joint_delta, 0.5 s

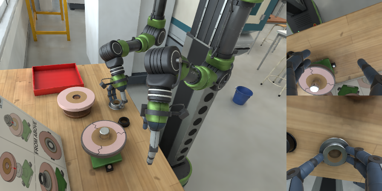R joints -30 -8 104 39 -85 106, 353 13 23, 0 0 -100, 24 -97 0, 46, tips 0 -31 145, 12 32 146, -12 31 146. L joints 14 -13 130 -30 -90 -137, 378 352 153, -1 0 -100, 43 90 0, 104, tips 0 61 146, 12 -60 147, -12 -60 147. Torso joints 743. Base. Camera 604 631 577, -43 -68 -60, -89 43 15

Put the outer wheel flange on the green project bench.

R499500495498506501512t500493500i500507500m500507500 L500500500500500500501t500500500i500500500m500500500 B500500500
